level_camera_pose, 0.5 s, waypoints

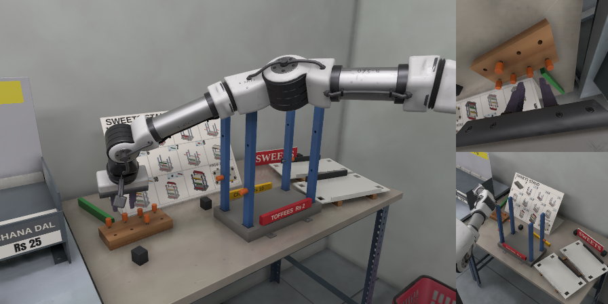R -266 380 732, -21 87 45, -90 0 -43, 30. Base. Camera 457, 0 31 95, 100 -1 0
R434595433479587545410500457030 B500500500

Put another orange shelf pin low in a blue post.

R433601433478587545410499457030
